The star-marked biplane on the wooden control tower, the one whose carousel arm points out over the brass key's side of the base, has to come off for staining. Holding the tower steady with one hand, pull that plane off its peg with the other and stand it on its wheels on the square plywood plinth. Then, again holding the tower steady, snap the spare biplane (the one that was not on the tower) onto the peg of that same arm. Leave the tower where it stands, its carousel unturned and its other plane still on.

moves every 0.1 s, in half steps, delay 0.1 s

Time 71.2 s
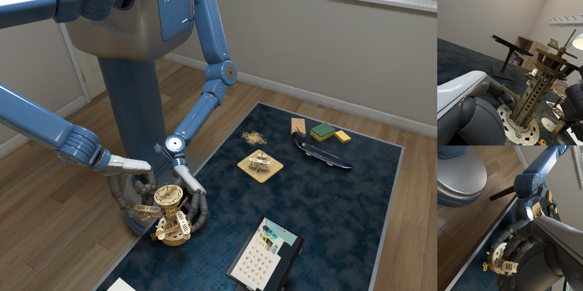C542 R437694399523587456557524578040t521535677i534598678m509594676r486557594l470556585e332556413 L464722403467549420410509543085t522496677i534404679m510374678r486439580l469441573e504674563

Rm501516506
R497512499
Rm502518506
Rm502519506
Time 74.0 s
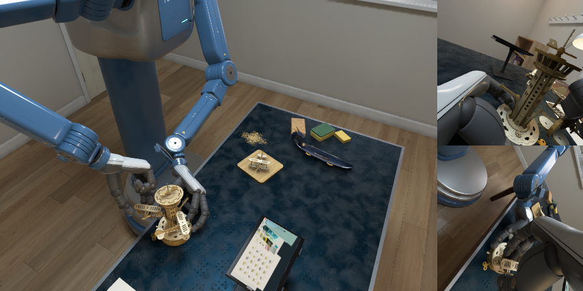C542 R437692398522587456557525578044t521535677i534598678m509602679r486557594l470556585e331555414 L464722403467550420410509543089t522497677i534403679m509372678r486439580l469441573e504674563

Rm500499500 Lt500509500i500487499m500491500r500504505l501503504
Rm501499500 Lt500511500i500484499m500490500r500503509l501503508
Rm501498500 Lt500511499i500482500m500490500r500500506l500501505
Rm500498499 Lt500508498i500481500m500490500r500500504l501500503
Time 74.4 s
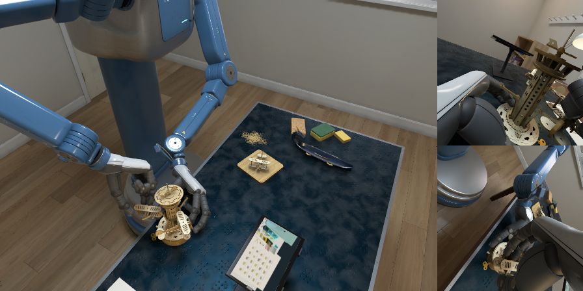C542 R437693398522587456557525578043t521535677i534598678m509601679r486557594l470556585e331555413 L464722403467550420410509543111t521508677i534389678m509362678r486442585l469444577e504674563

Rm500498499 Li500482500r500500503l501500502
Rm500498499 Li500486500m500497500l501500502
Li500488500m500501500r500500503l500500502
Lr500500503l500500502
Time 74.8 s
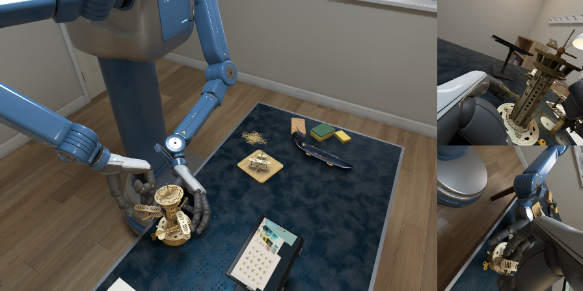C542 R437693398522587456557525578042t521535677i534598678m509599678r486557594l470556585e331555413 L464722403467550420410509543135t521515675i534365678m509352678r486442590l470444581e505674563

Lt500499501m500503500l500500502
Lr500501502l501501502
Lt500497501m500503500
Lt500497501m500503500
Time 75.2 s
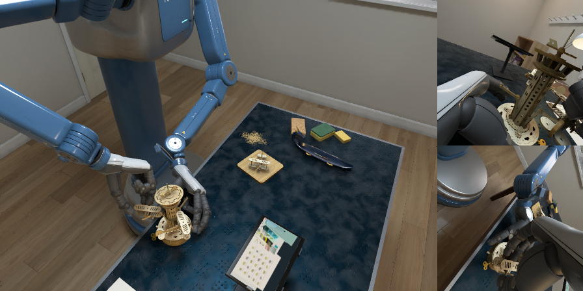C542 R437693398522587456557525578042t521535677i534598678m509598678r486557594l470556585e331555413 L464722403467550420410509543136t521515675i534358678m509355678r486442593l469444584e505674563

Lt500497501
hold
L503496507t500498500
R500498500500498500500 L509492520t500498500
R499498498500494500500 L517490538
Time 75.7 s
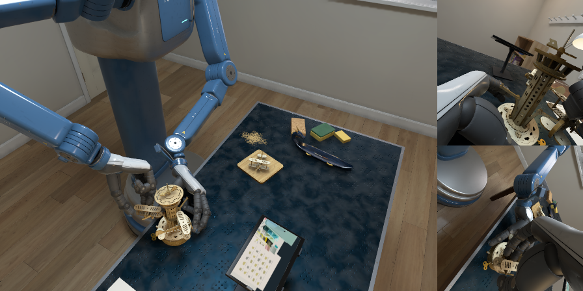C542 R437693398522587456557525578042t521535677i534598678m509598678r486557594l470556585e331555413 L464722403467550420410509543132t522511677i534358678m509358678r486443594l470445585e505675563

R498498496500492500500 L523488553e534506542
R500498496500490500500 L528486560e541504548
R500498491500488500500 L529484562e542502551
R500498489500486500500 L532480563e541502554
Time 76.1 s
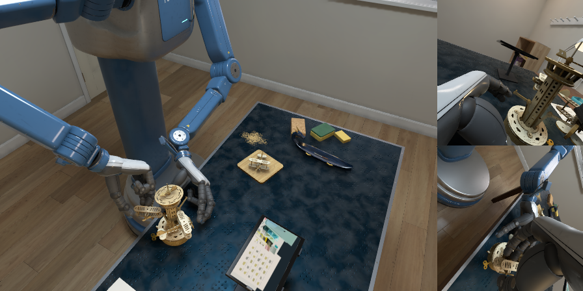C542 R437693397525587458552525582042t521535677i534598678m509598678r486557594l470556585e331557413 L469719414467550420410509543131t521510676i534358678m509358678r486443594l470445585e513676575

R500500489500486500500 L532470563e546498554
R500498491500486500500 L532458563e547494554
R502498490498488501500 L530448563e549492553
R500498491498488501500 L529448557e544490546
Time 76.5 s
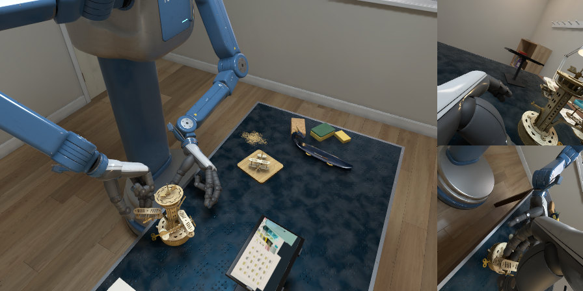C542 R437693395529587460544525586042t521535677i534598678m509598678r486557594l470556585e331558413 L474714425467550420410509543131t521510676i534358678m509358678r486443594l470445585e520676584

R501498493500490500500 L521458543e534490533
R499496494500492500500 L514472527
R498498496500494500500 L506488513
hold
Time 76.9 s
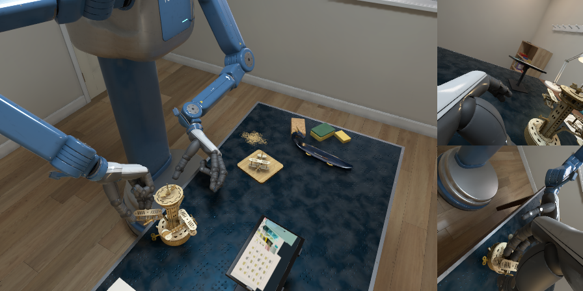C542 R438693393532587462538525589042t521535677i534598678m509598678r486557594l470556585e331559412 L479705434467550420410509543131t521510676i534358678m509358678r486443594l470445585e527674592

R500498500
hold
hold
hold
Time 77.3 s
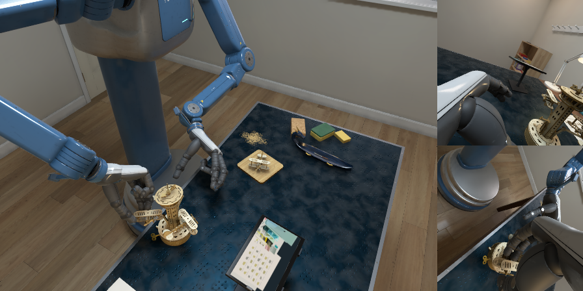C542 R438693392532587463537525590042t521535677i534598678m509598678r486557594l470556585e332560412 L479705434467550420410509543131t521510676i534358678m509358678r486443594l470445585e527674593

R498494505
R494488507
R488478507
R482468508
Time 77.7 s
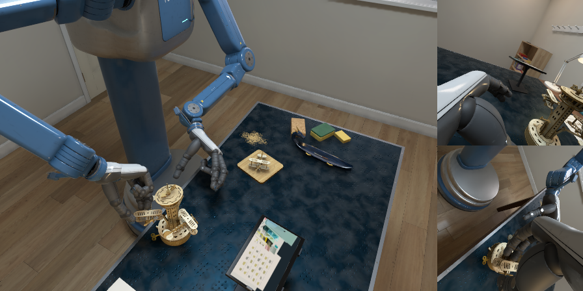C542 R437692393532587463537525590042t521535677i534598678m509598678r486557594l470556585e331559413 L479705434467550420410509543131t521510676i534358678m509358678r486443594l470445585e527674593

R475454507e471488533
R466444502
R459436496
R454430494
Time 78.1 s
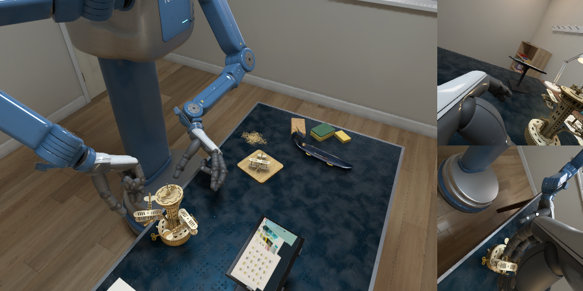C542 R430681393532587463537525590042t521535677i534598678m509598678r486557594l470556585e322553422 L479705434467550420410509543131t521510676i534358678m509358678r486443594l470445585e528674593

R455430491
R457436492
R469452494
R479468496
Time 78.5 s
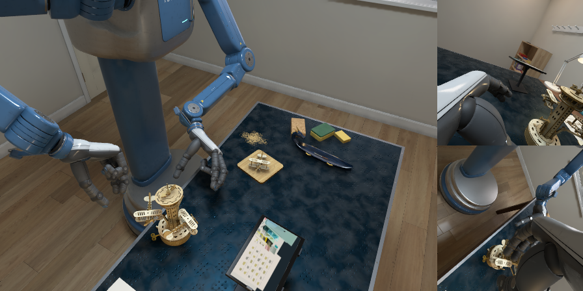C542 R422669391532587463536525590042t521535677i534598678m509598678r486557594l470556585e316549431 L479705434467550420410509543131t521510676i534358678m509358678r486443594l470445585e528674593

R490484498
hold
hold
hold
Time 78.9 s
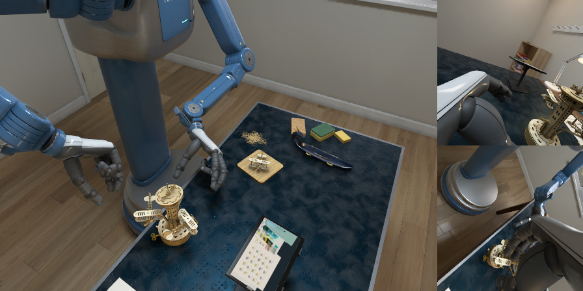C542 R421667390532587463537525590042t521535677i534598678m509598678r486557594l470556585e314548434 L479705434467550420410509543131t521510676i534358678m509358678r486443594l470445585e528674593

R500496504
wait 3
R500496504
hold
hold
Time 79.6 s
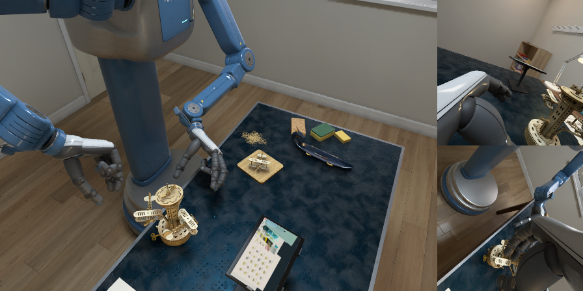C542 R421666391532587463537525590042t521535677i534598678m509598678r486557594l470556585e314548434 L479705434467550420410509543131t521510676i534358678m509358678r486443594l470445585e528674593

R499498503
hold
hold
hold
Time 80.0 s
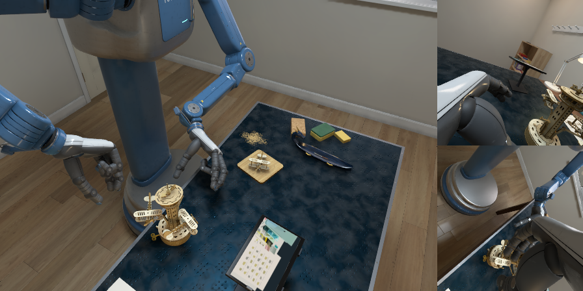C542 R421666391532587463537525590042t521535677i534598678m509598678r486557594l470556585e314548434 L479705434467550420410509543131t521510676i534358678m509358678r486443594l470445585e528674593

hold
hold
hold
hold
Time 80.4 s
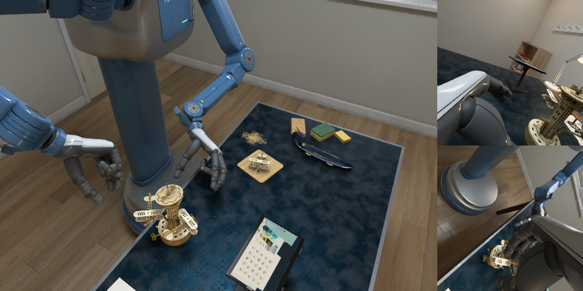C542 R421666391532587463537525590042t521535677i534598678m509598678r486557594l470556585e314548434 L479705434467550420410509543131t521510676i534358678m509358678r486443594l470445585e528674593

done
